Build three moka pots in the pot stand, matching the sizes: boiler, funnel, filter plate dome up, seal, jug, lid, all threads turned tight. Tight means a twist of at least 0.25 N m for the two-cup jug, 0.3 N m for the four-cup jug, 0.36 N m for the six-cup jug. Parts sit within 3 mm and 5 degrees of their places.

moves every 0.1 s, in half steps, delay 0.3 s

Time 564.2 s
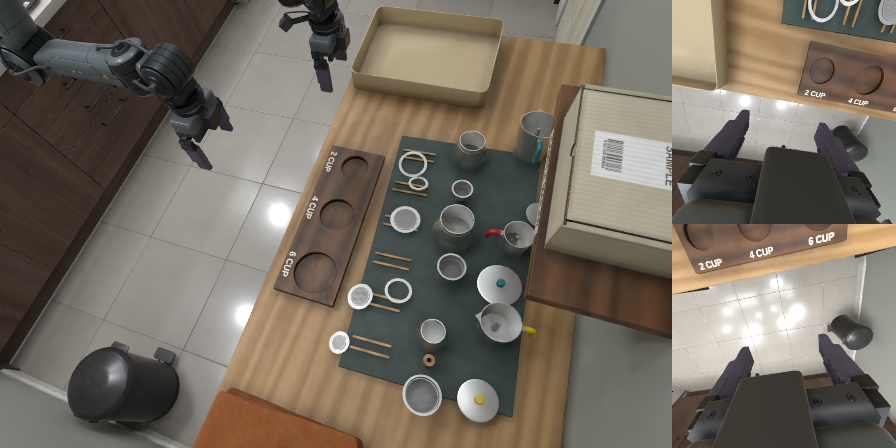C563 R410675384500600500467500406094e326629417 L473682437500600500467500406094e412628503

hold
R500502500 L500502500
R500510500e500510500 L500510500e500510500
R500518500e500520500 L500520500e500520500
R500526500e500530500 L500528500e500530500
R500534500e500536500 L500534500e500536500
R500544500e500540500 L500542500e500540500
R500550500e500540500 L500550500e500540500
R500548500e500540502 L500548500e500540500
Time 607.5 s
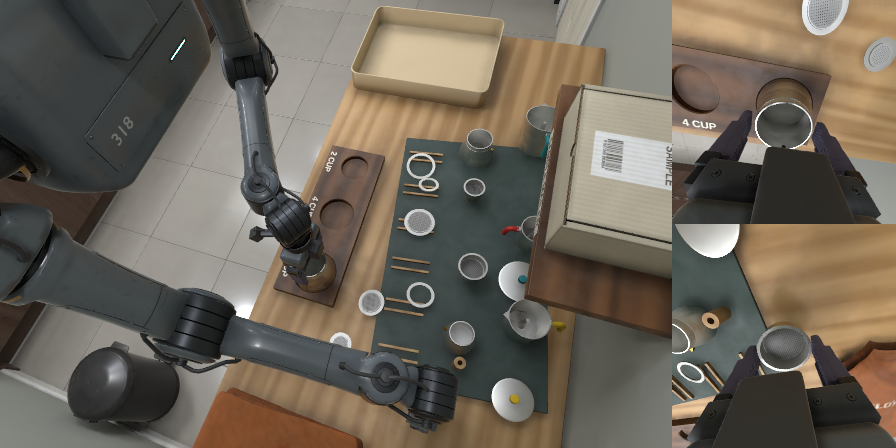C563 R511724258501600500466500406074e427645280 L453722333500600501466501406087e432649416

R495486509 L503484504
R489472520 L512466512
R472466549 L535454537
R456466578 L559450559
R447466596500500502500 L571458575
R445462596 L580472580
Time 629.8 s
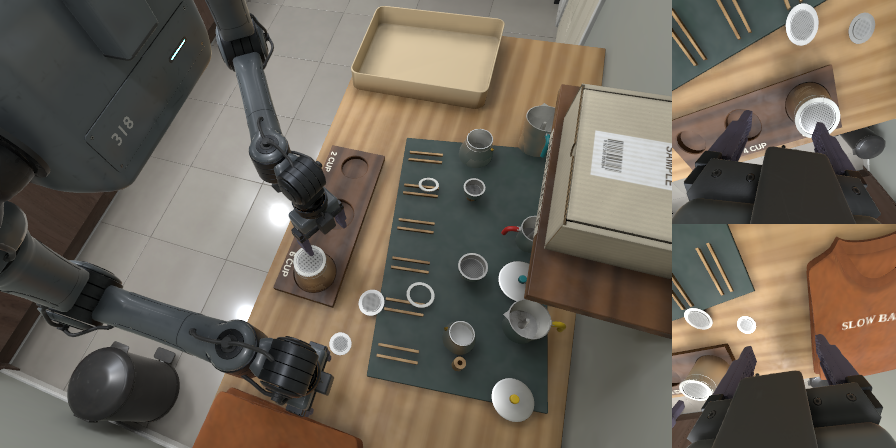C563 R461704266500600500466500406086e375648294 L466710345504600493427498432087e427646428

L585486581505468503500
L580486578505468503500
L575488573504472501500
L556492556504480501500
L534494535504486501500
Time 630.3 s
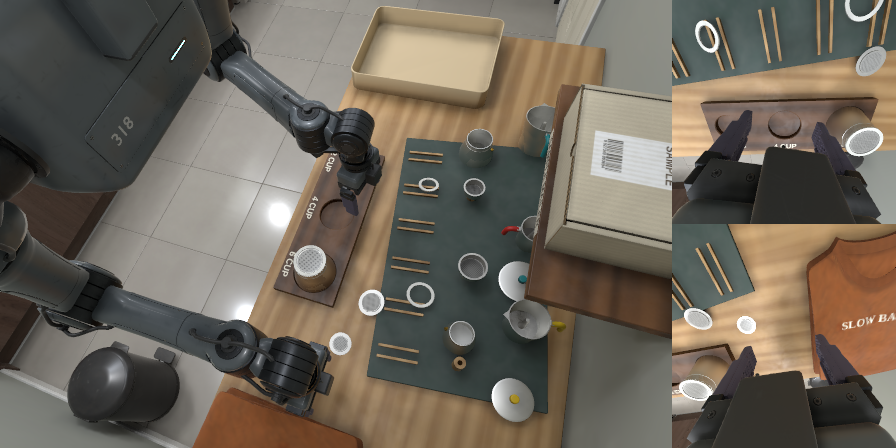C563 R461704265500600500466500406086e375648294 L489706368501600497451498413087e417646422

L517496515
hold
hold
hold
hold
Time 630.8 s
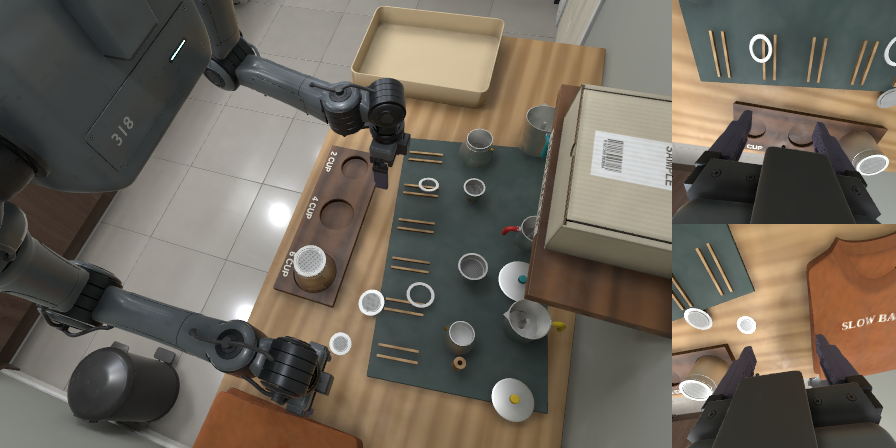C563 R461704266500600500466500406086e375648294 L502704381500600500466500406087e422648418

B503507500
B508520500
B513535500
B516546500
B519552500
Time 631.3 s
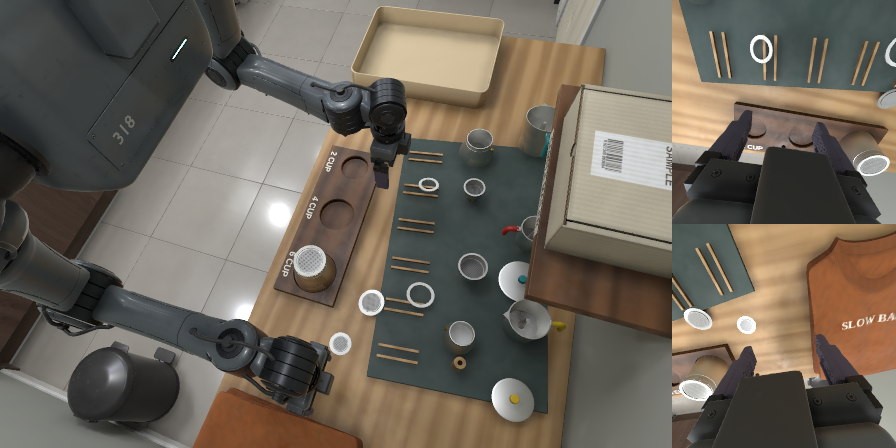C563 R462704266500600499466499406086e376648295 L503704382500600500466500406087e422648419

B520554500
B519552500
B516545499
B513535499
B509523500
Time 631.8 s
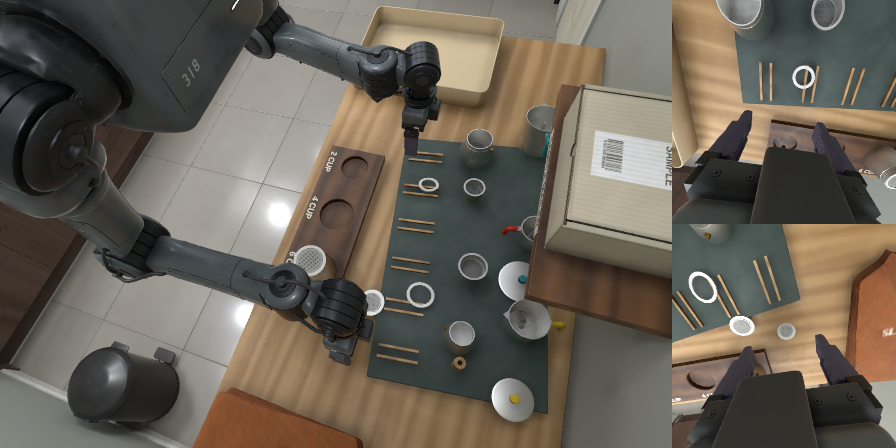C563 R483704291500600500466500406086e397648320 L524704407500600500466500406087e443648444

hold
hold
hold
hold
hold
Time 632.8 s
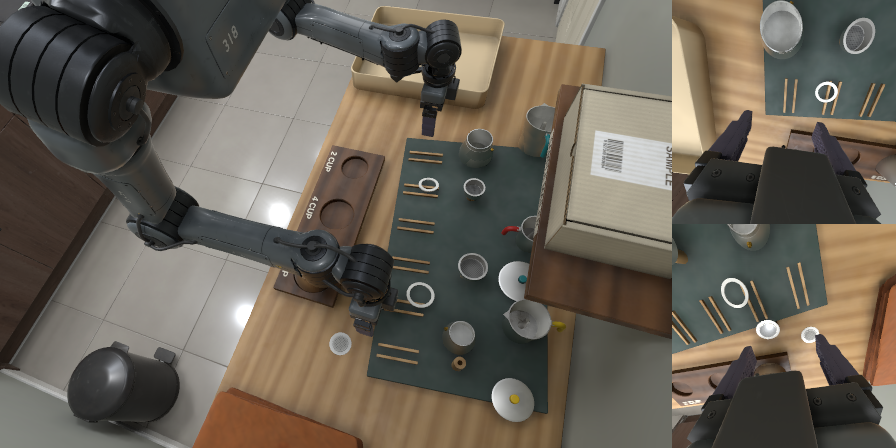C563 R490704299500600500466500406086e404648328 L531704415500600500466500406087e451648452

L589532487
L601536487
L597534488
L573524490
L546516494
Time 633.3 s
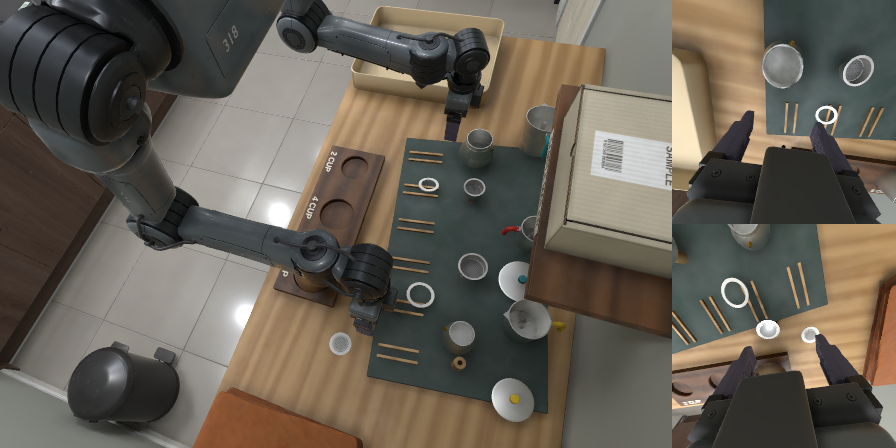C563 R490704299500600500466500406086e404648328 L547710413500600500466500406082e461650443

L520508499
hold
L500500500
hold
hold
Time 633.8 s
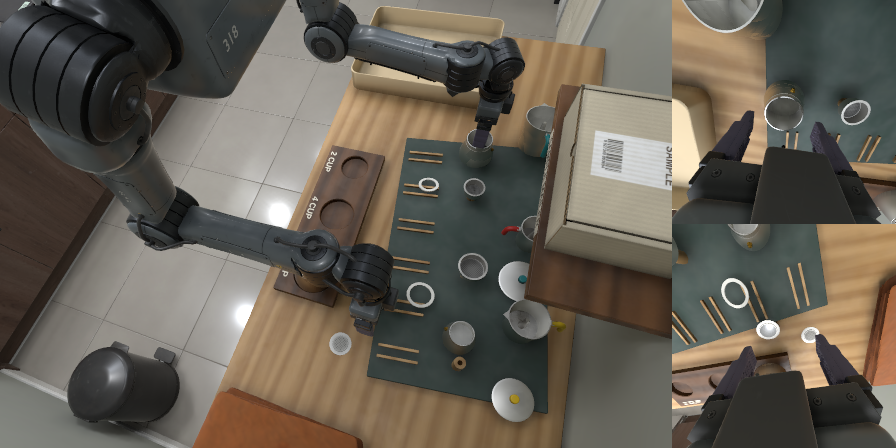C563 R490704300500600500466500406086e404648328 L561715411500600500466500406082e476650434

L500512500
L498524500
L498526500
L500524500
L500514500
L500506500
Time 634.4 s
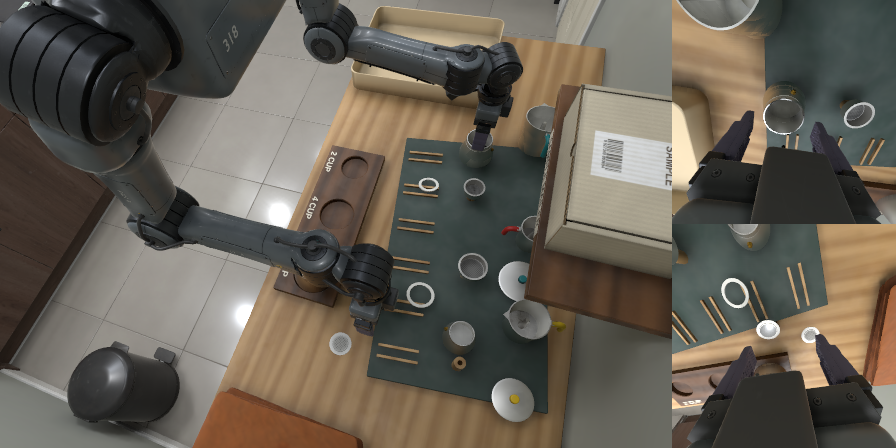C563 R490704299500600500466500406086e404648329 L561718411500600500466500406082e476650433

L500510500
L500518500
L500518500
L502512500500500500477
hold
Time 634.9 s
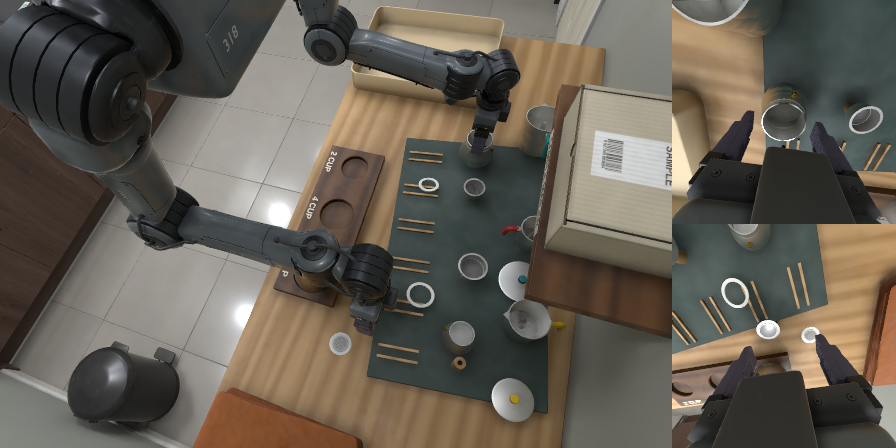C563 R490704300500600500466500406086e404648329 L561723411500600500466500406082e476650431

L500500500
hold
hold
hold
L500500500500500500494
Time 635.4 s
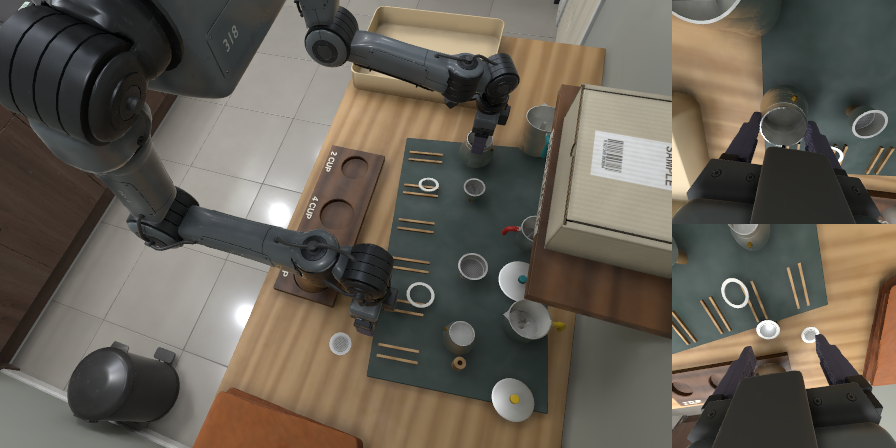C563 R490704299500600500466500406086e404648329 L561725411500600500466500406063e476650430

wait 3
R518504509500500500495 L493484497
R537510518 L483466493
R568516531 L454458479
R590520544 L419462465
R604524552 L395476455
R608526553 L389492452
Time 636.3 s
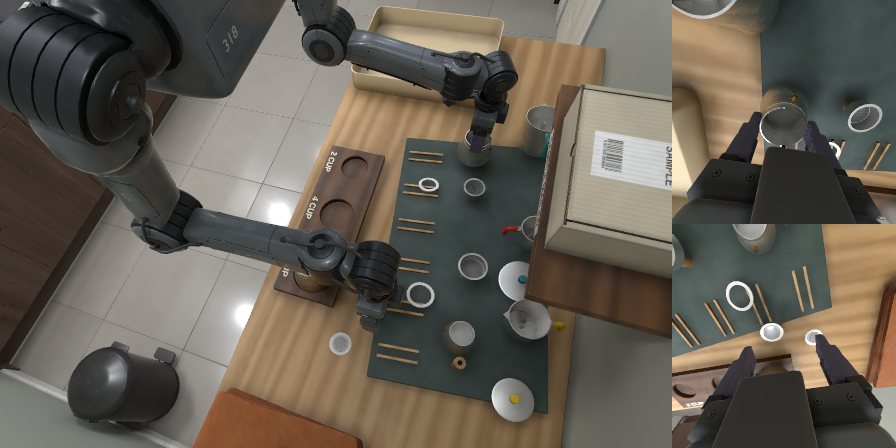C563 R494705301500600500466500406086e407649327 L559721410500600500466500406063e474650432

R609524555 L388502450
R608524553 L390504449
R606524551 L388504450
R599522548502500498500 L388504450
R575516538 L388504450
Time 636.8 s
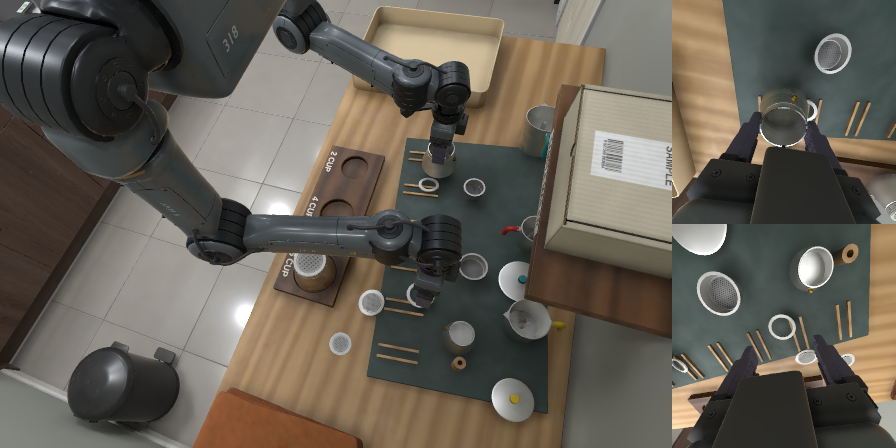C563 R521712315499600499466499406081e432651321 L532716398500600500466501406063e457650444

R549510524 L388504450
R522506511 L386506450
L388504450
L392504449e520506487
L399504454e516508473
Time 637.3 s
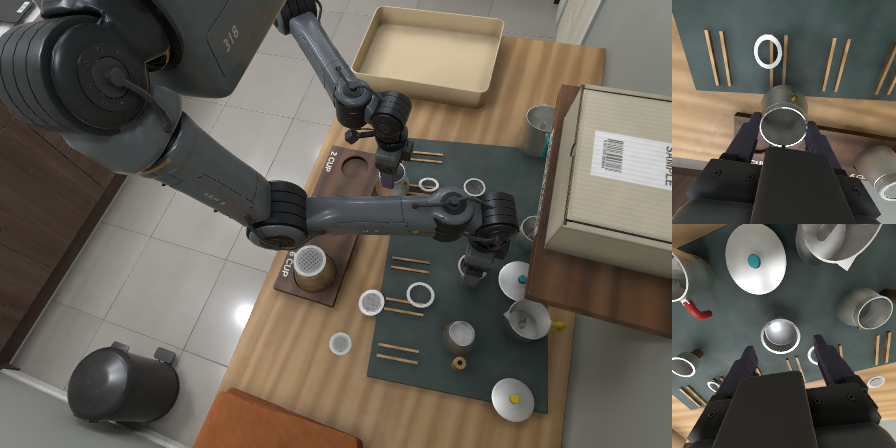C563 R544717326500600500466500406081e456645324 L501717384500600500466501406063e454648456

L423502462e512506476
L452500478e510506484
L478498489e501504492
Le498502498
L500500500
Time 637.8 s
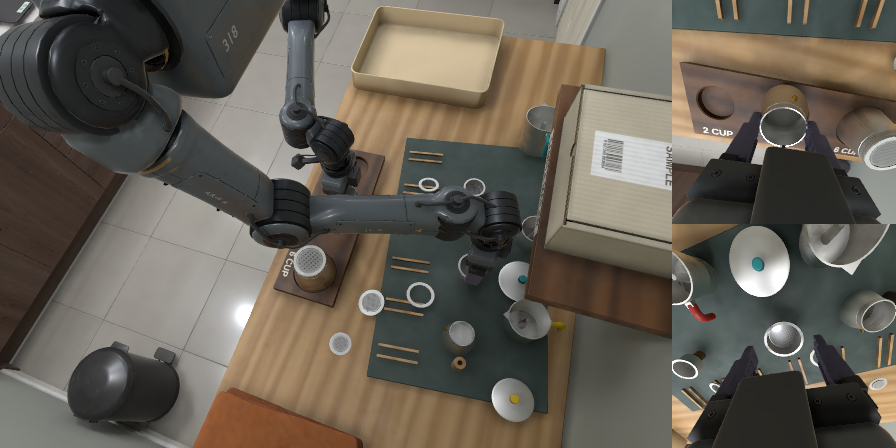C563 R545718326500600500466500406081e456645324 L473719372500600500466500406063e460649453

hold
hold
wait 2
L490506504
L481512507500500502500
L483514505
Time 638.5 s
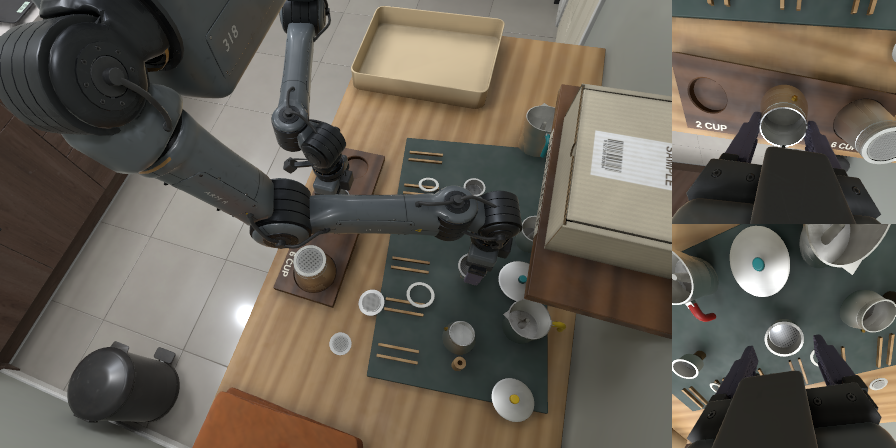C563 R545718326500600500466500406081e456645324 L470719371500600500466500406063e460649452

L494516501
L500520500
L500524502
L500518500
L500508500
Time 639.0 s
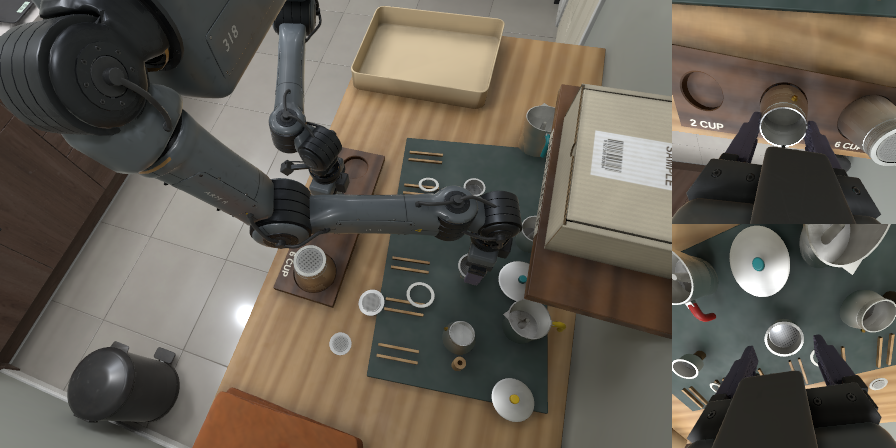C563 R545718326500600500466500406081e456645324 L468723372499600500466500406063e454648452

hold
hold
L502502502500500500512
hold
hold
L500502500
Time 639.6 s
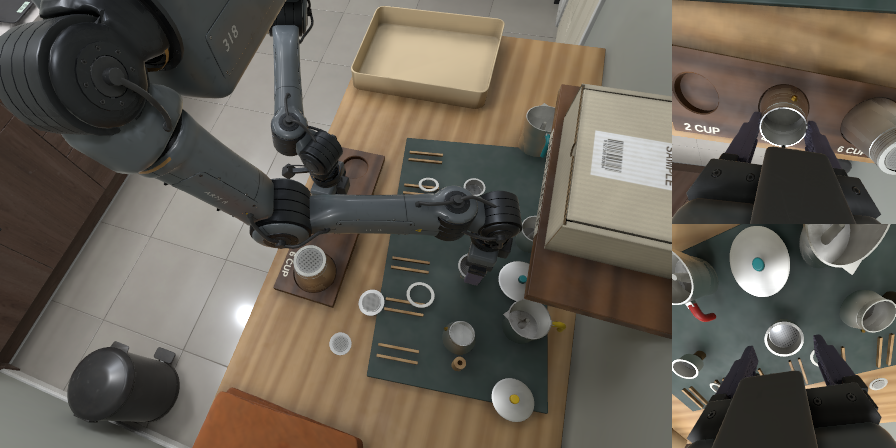C563 R545718326500600500466500406081e456645324 L467726372499600500466500406063e451648451

hold
hold
hold
hold
hold
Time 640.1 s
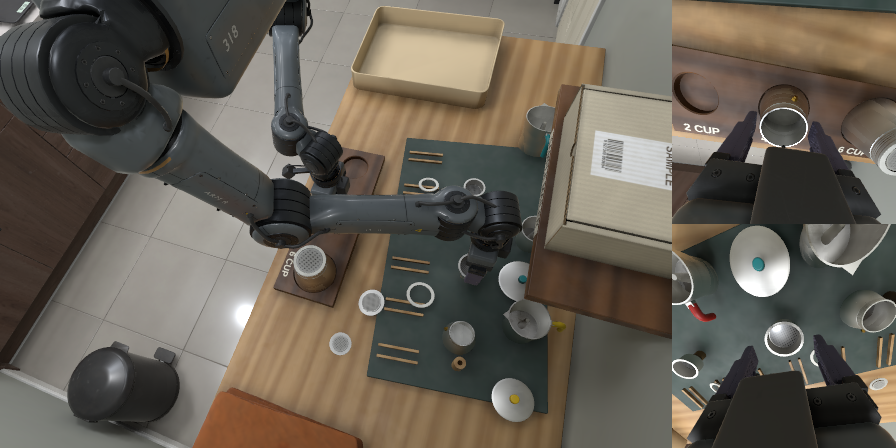C563 R545718326500600500466500406081e456645324 L467726372499600500466500406075e450648451

hold
R500510500
R498518500
R498520500
R500520500
R502522500
R500520502500500500479
R500512502
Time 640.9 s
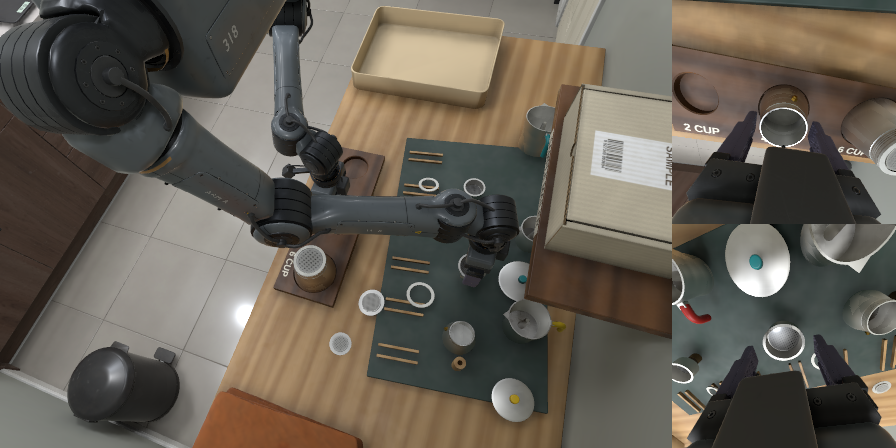C563 R545721326500600500466500406081e457645324 L467726372499600500466500406075e450648451

hold
hold
hold
hold
hold
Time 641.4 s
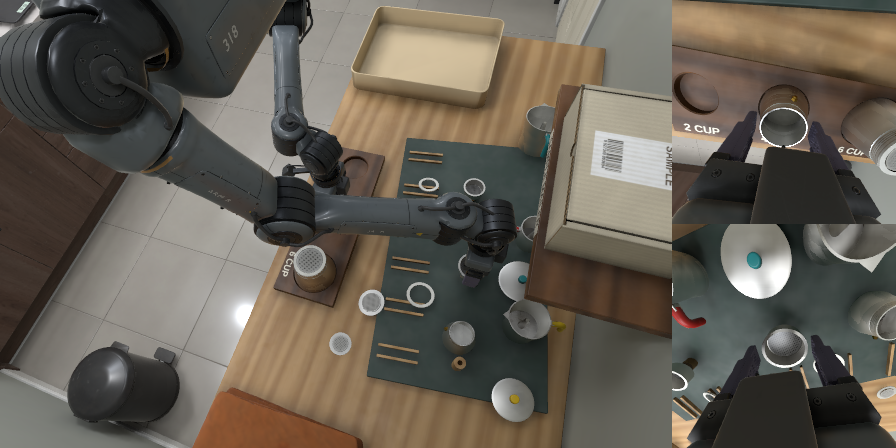C563 R545725327500600500466500406067e458644325 L467726372499600500466500406075e450648451

R500500500500500500496
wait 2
R500480500500500498500 L505484503
R500454500499500494500 L513468508
R502418500496502490500 L537456524
R498402500496502490500 L555452539
R500434502497500492500 L541470530
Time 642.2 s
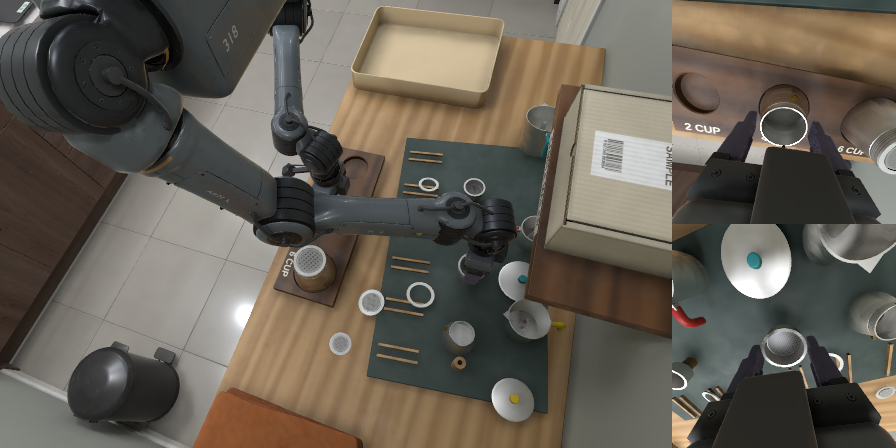C563 R545724326500600500467500406060e457645324 L468724372499600500466500406075e452648452

R500480500
L497500496
hold
hold
hold
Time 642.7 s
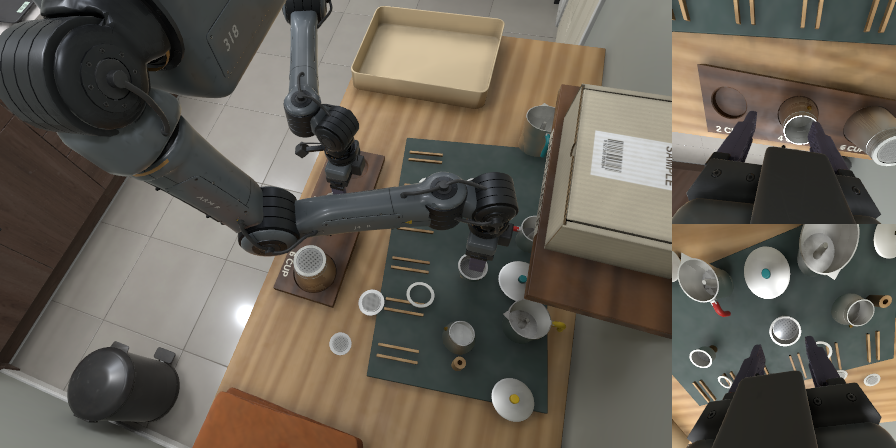C563 R545706327508600497466500406059e450647322 L477716378499600500466500406075e461648459

hold
hold
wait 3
R500510500500500500522
R498522500500500498500
R498534500
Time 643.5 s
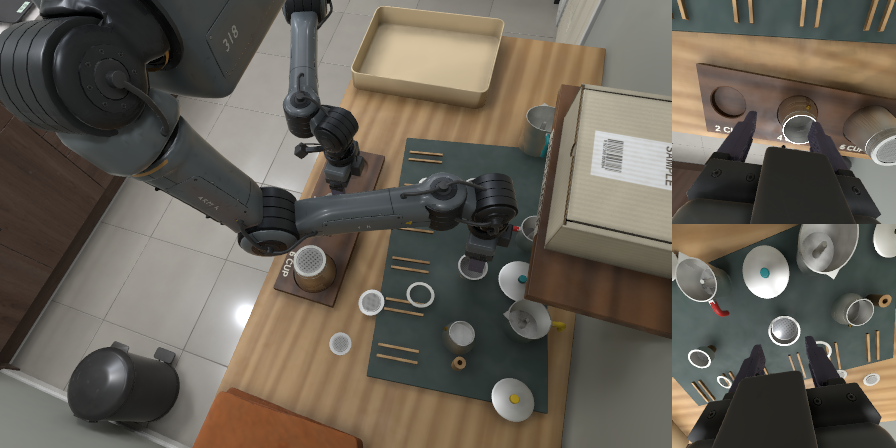C563 R545707326507600497466500406059e451647322 L476716378499600500466500406075e461648458

R496542501500500498500
R498538500
R498528500500500498500
R500514500
hold
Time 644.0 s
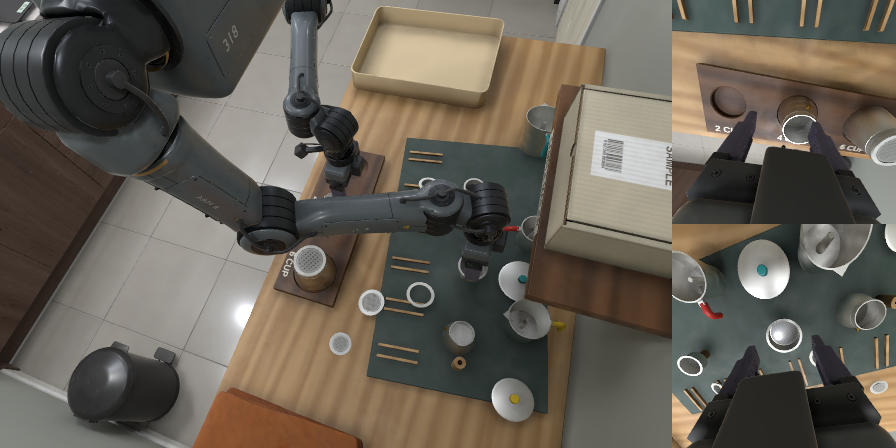C563 R544715327509600497466500406081e450647322 L476716378499600500466500406075e461648458

hold
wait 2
R500510500
R502520500500498500500
R502524500
R502522500
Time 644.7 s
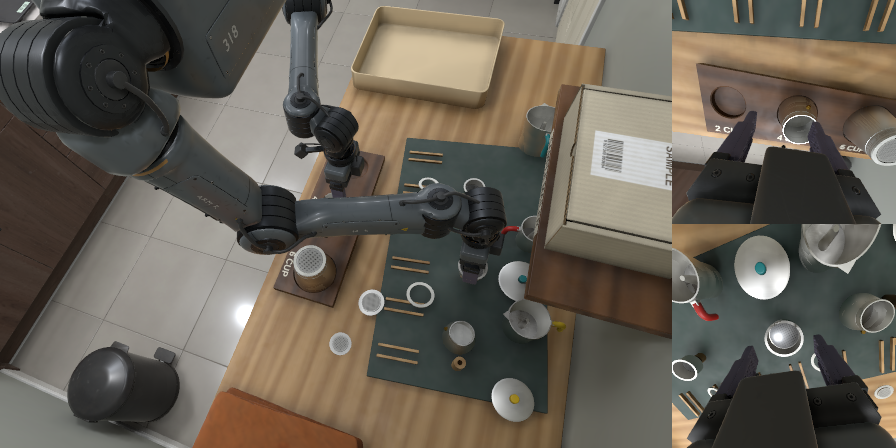C563 R544718327509599497466500406081e450647323 L476716378499600500466500406075e461648458

R502518498
R502514498
R502510500
R502508500500500500479
hold
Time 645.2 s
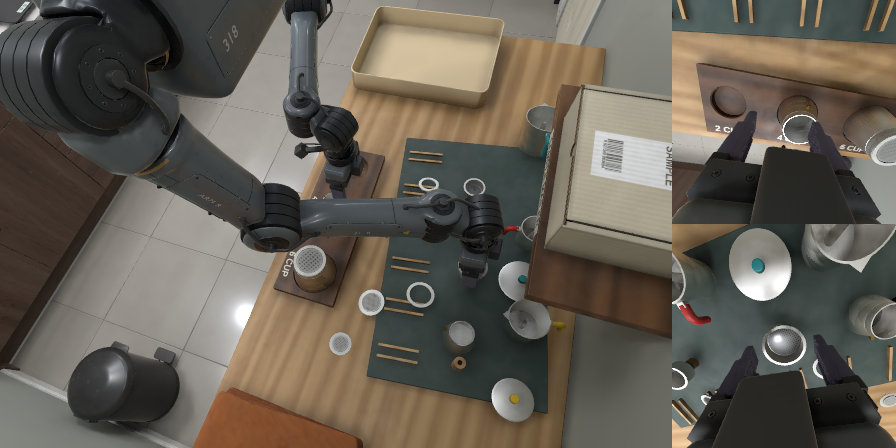C563 R545724326509599497467500406081e452646323 L476716378499600500466500406075e461648458

hold
hold
hold
hold
hold
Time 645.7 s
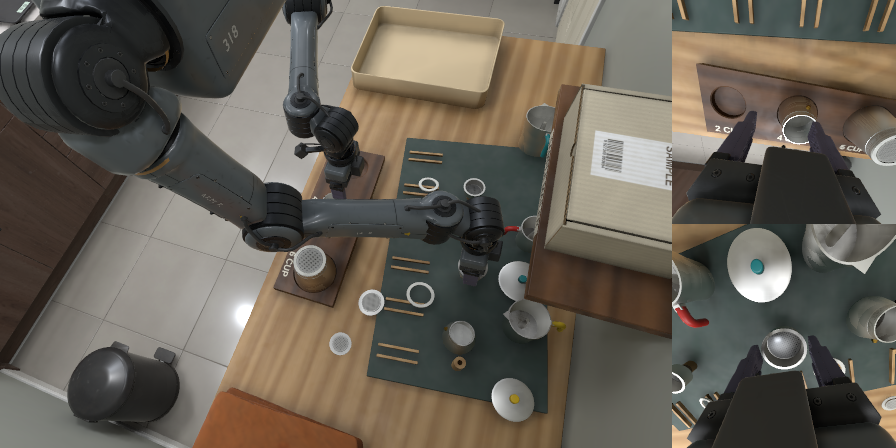C563 R545725326509599497467500406062e453646323 L476716378499600500466500406075e461648458

R500500500500500500496
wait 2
R500482500500502500500 L518496511
R498464500 L539492526
R500446500 L566486546
R498448500 L581482558
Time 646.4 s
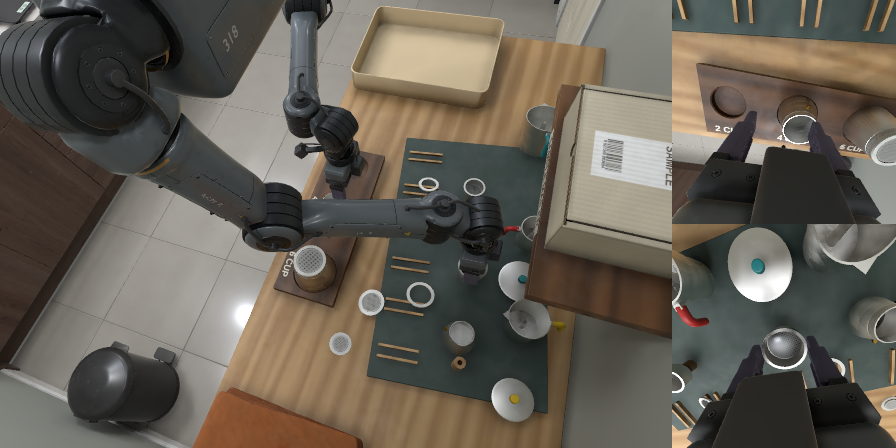C563 R545725326509599497468500405062e453646323 L476716378499600500466500406075e461648458

R498468502 L555488539
hold
hold
hold
R500500500
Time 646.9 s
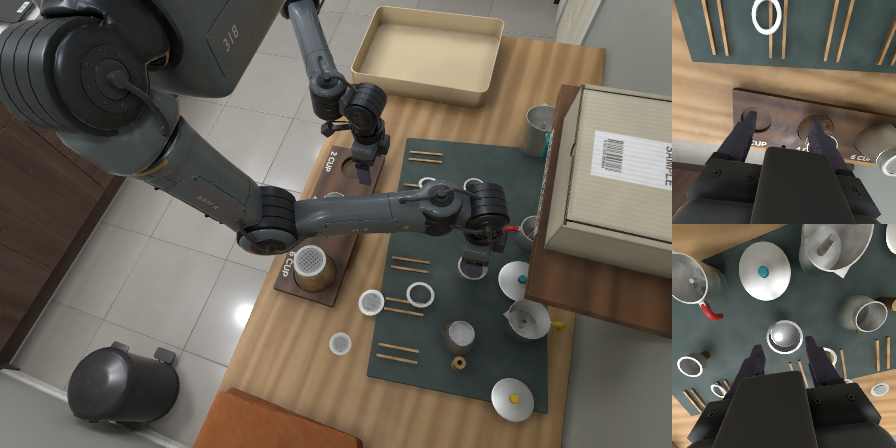C563 R545714327510599497467500406058e450647322 L492712388499600500466500406075e456646464

L500500500
R500500500
hold
hold
hold
hold
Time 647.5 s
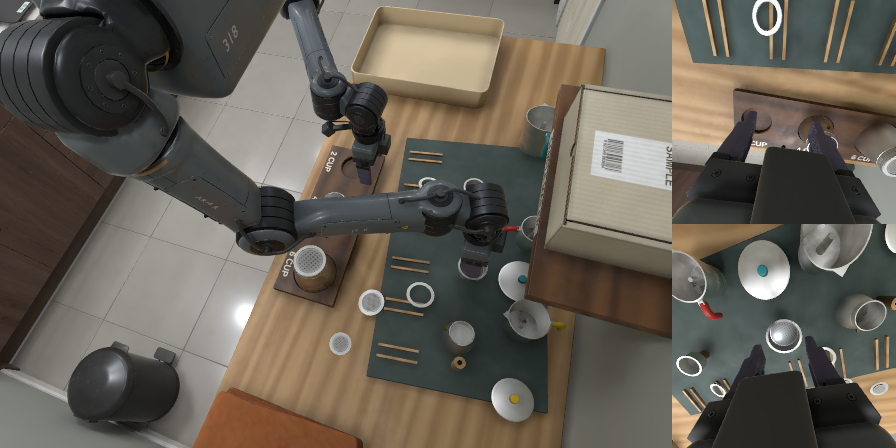C563 R545714327509599497467500406058e450647322 L492712388499600500466500406075e457646464

R500510500501500504522
R500522500503500508500
R502524500503500508500
R502522498503500508500
R500514500
R500504500500500502500
hold
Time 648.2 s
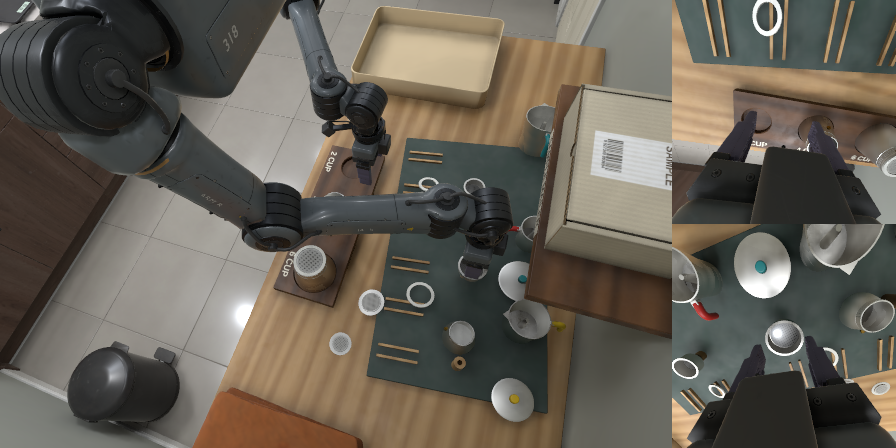C563 R545717327505600498467500406064e453646323 L492712388499600500466500406075e457646464

R500502500
R500512500500500502500
R500522500503500506500
R502522500
R500520500
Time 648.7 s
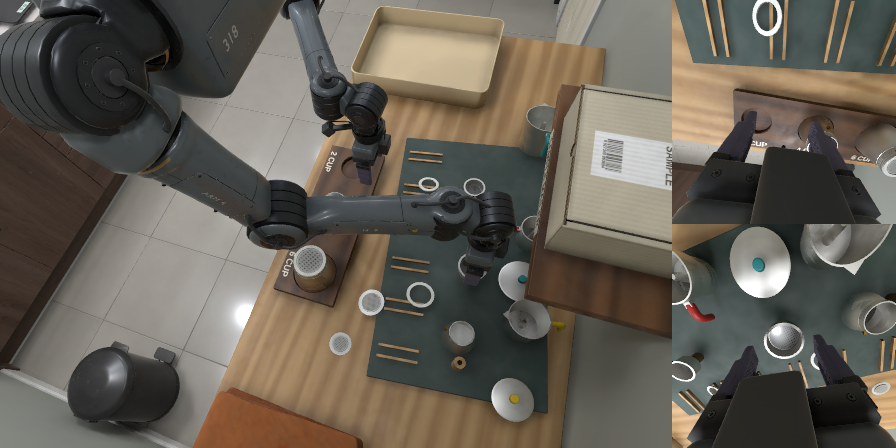C563 R545719326503600499467500406080e455645324 L492712388499600500466500406075e457646464

R498516500
R500512500500500500474
hold
R500502500
hold
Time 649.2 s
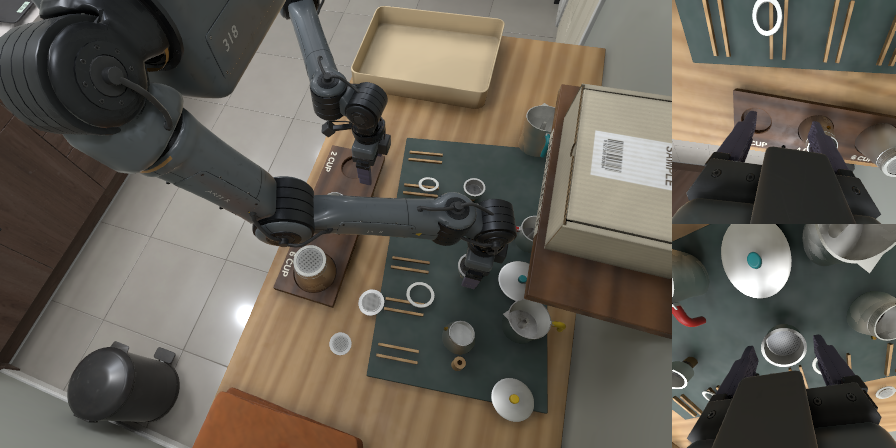C563 R545725326500600500467500406080e458644325 L492712388499600500466500406075e457646464

hold
hold
hold
hold
R500500500500502500490
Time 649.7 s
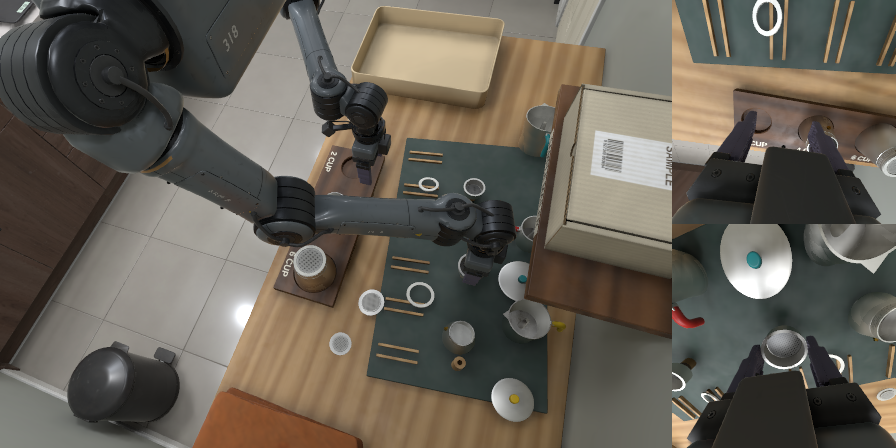C563 R545726326500600500467500406062e458644325 L492712388499600500466500406075e457646464

hold
hold
hold
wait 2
R492500499
R484500501
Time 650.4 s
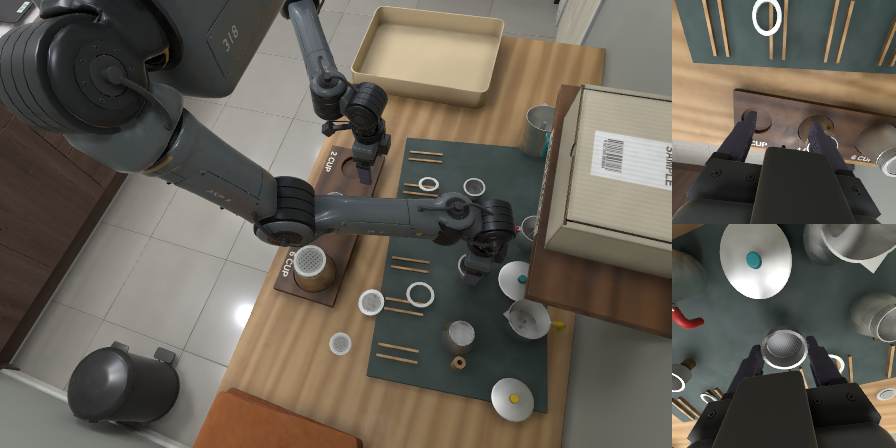C563 R545726327500600500467500406062e458644325 L492712388499600500466500406075e457646464

R476500502
R474500502
R476500504
R476500504
R476500504
R478502504
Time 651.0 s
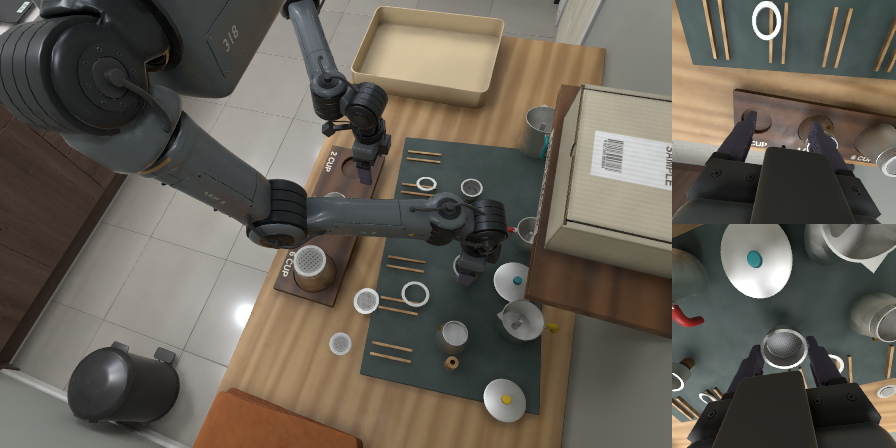C563 R541726327501600499466500406062e454646324 L492712388499600500466500406075e457646464

R486502502
hold
R492502501
hold
hold
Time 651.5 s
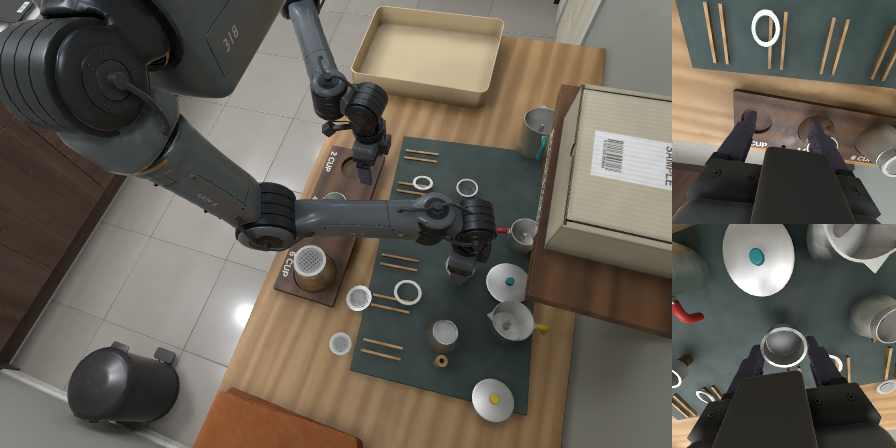C563 R537725327501600499466500406062e449647324 L492712388499600500466500406075e457646464

R496502501
R500502500502498502500
R500502500502486502500
R500502500500474500500
R500500500500468500500
R498500500500462500500
R500500498500452500500
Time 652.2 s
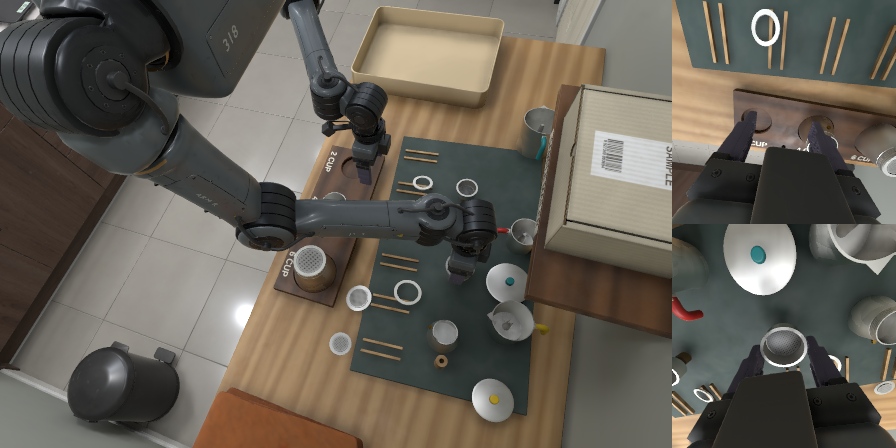C563 R537725327500600500470500405062e450647324 L492712388499600500466500406075e457646464

R500500498500444500500
R500500498498442500500
R500500500498446500500
R500500500500452500500
R500500500500458500500
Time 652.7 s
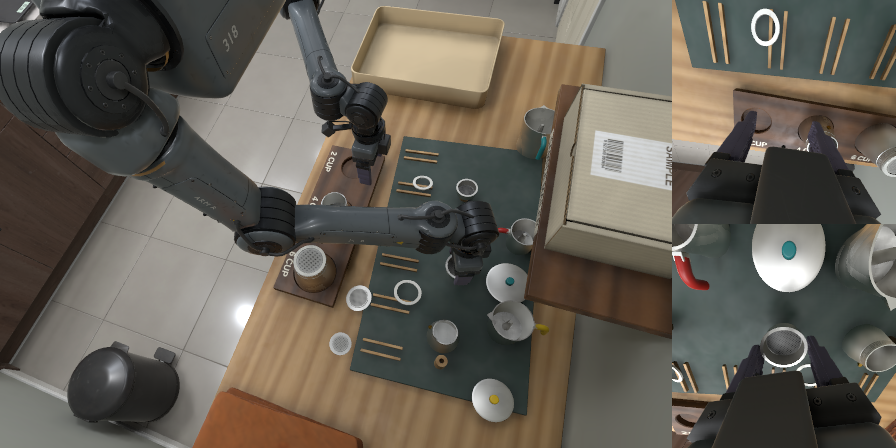C563 R537726327500600501506501400063e450647322 L492712388499600500466500406075e457646464

R500500500500462500500
R502500500500466500500
R502500500500480500500
hold
hold
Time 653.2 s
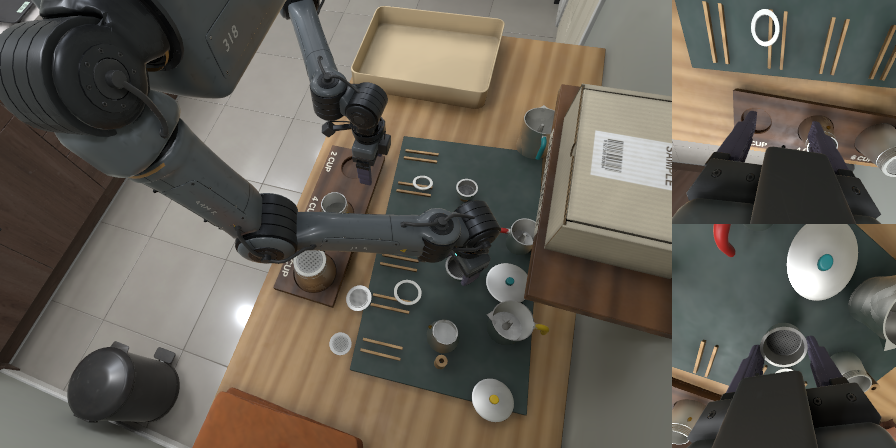C563 R537726326500600500546500411062e450647319 L492712388499600500466500406075e457646464

hold
hold
hold
hold
hold
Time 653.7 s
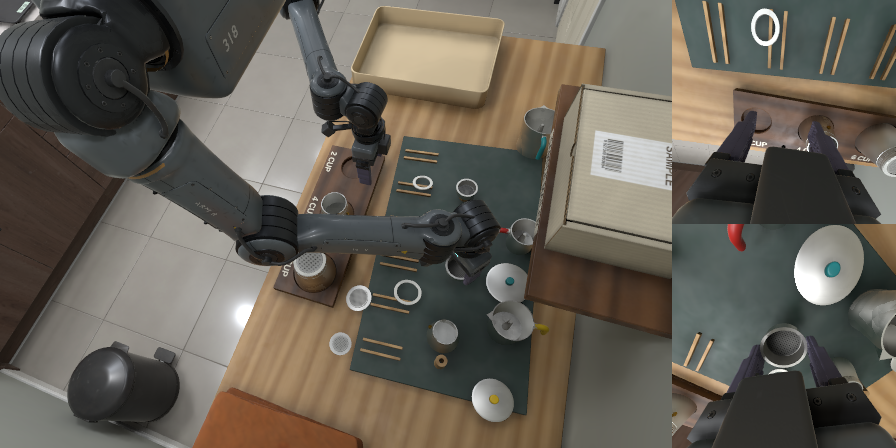C563 R537726326501600499552499415061e451647318 L492712388499600500466500406075e457646464

hold
hold
hold
R500498500
hold
R500498500502498502510
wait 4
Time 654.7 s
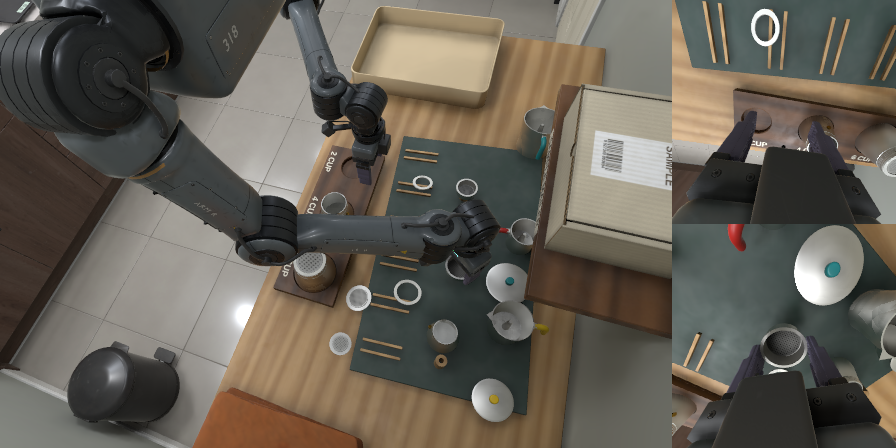C563 R537726327501600499552499415062e451647318 L492712388499600500466500406075e457646464

hold
hold
hold
hold
hold
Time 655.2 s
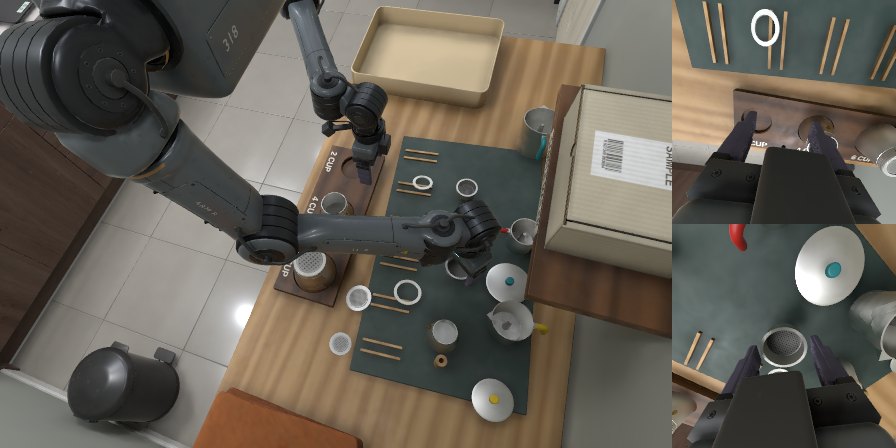C563 R537725326500600500553500415072e451647318 L492712388499600500466500406075e457646464

R500498500
R502492502
R502488502
R505486503
R502488502500500500460
R502494502500500500460
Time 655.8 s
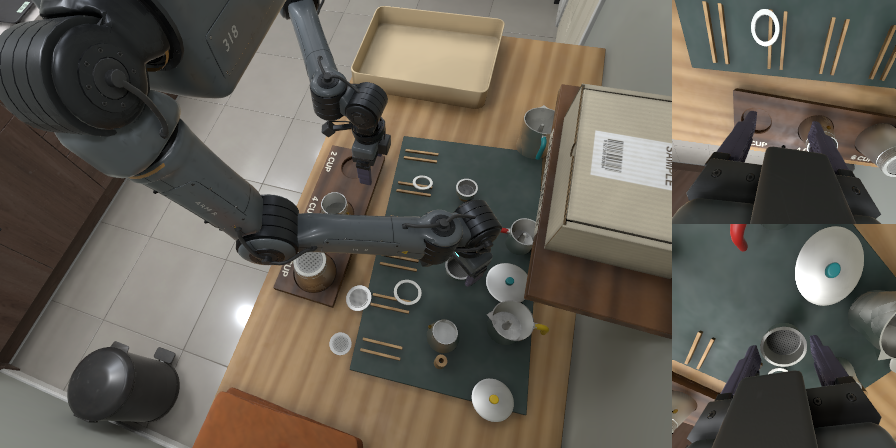C563 R537725327500600500553500415072e451647318 L492712388499600500466500406075e457646464

R500500500500500500460
hold
hold
R500500500500500500460
hold
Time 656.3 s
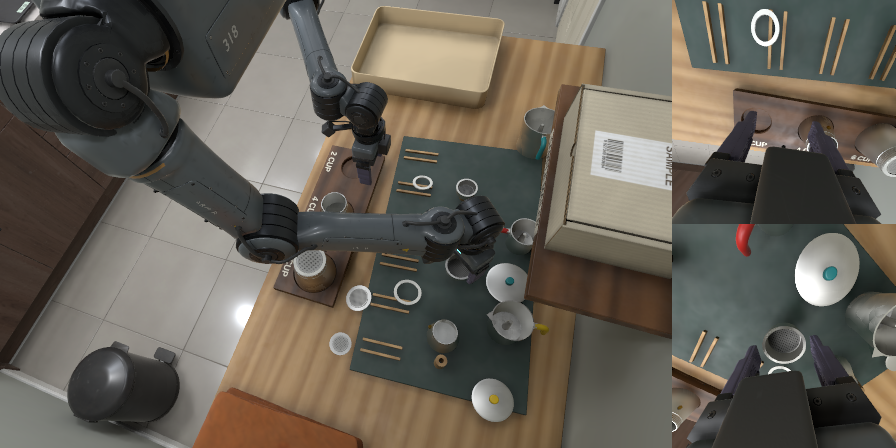C563 R538723327500600500553500415072e451647319 L492712388499600500466500406075e457646464

hold
hold
hold
hold
hold
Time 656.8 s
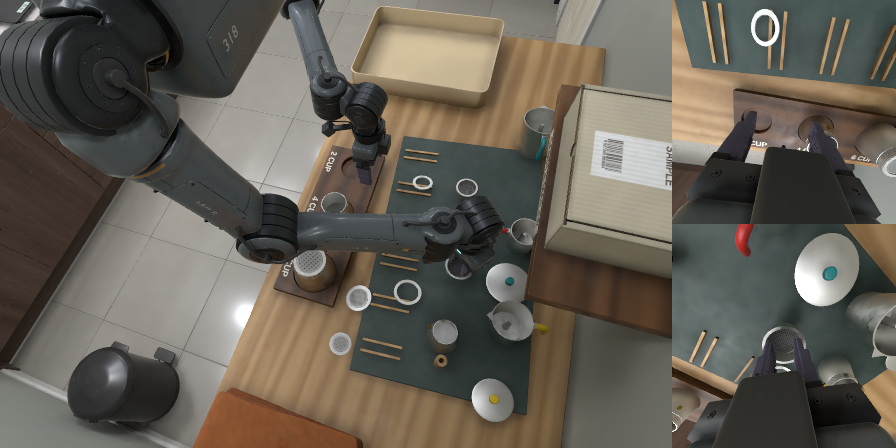C563 R538723327500600500553500415017e451647319 L492712388499600500466500406075e457646464

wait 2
R500512500
R500522500500500502500
R500522500
R500518500
R500514500
R500508500500500500519
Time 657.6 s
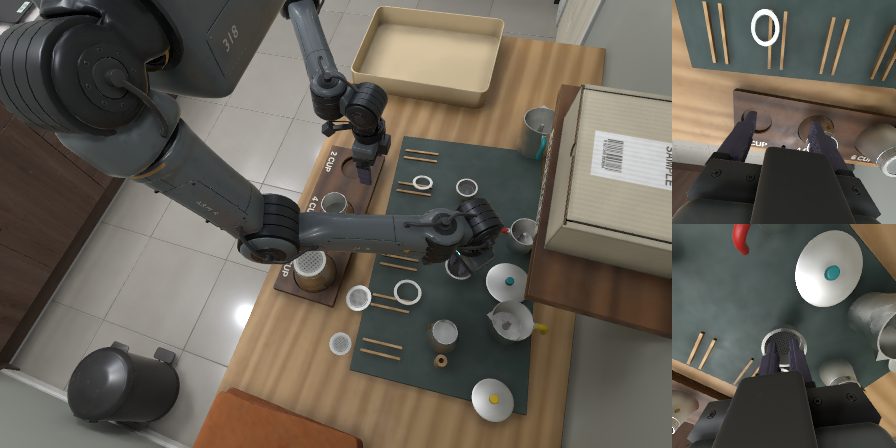C563 R538726327499600500553500415017e452646318 L492712388499600500466500406075e457646464

hold
hold
hold
hold
hold
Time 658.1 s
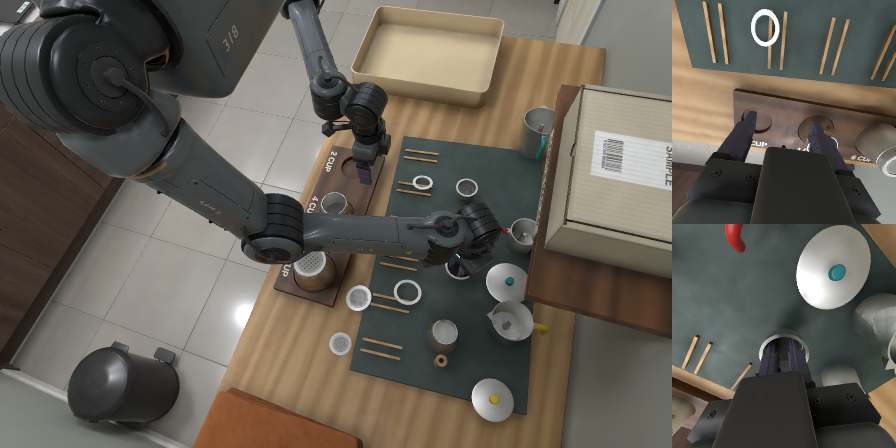C563 R538728327499600500553501415017e453646318 L492712388499600500466500406075e457646464

hold
R500502500500500500500
hold
hold
hold
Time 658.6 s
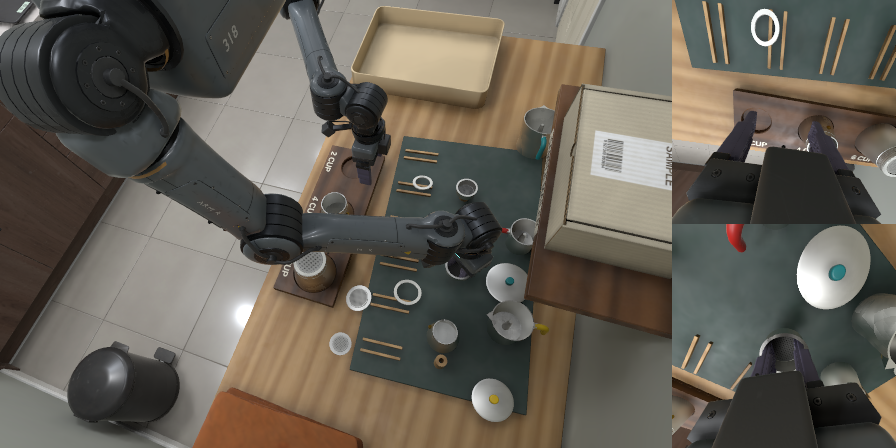C563 R538728327500600500553500415029e453646318 L492712388499600500466500406075e457646464

hold
hold
hold
hold
hold
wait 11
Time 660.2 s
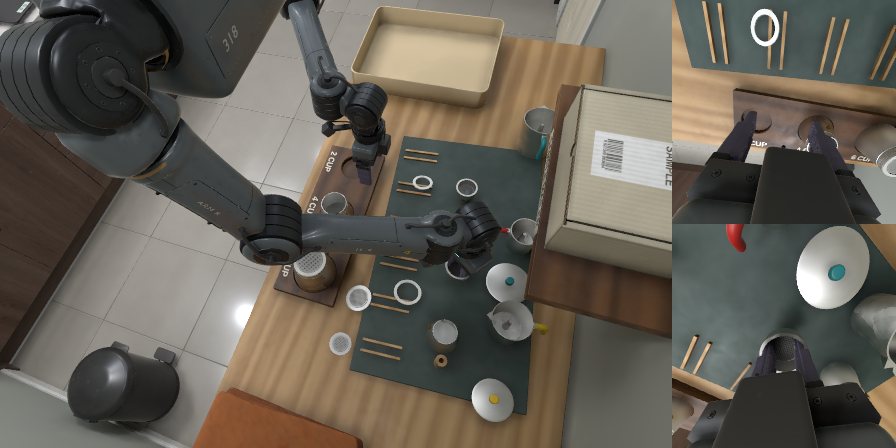C563 R538728327500600499553499415029e453646318 L492712388499600500466500406075e457646464

hold
hold
hold
hold
hold
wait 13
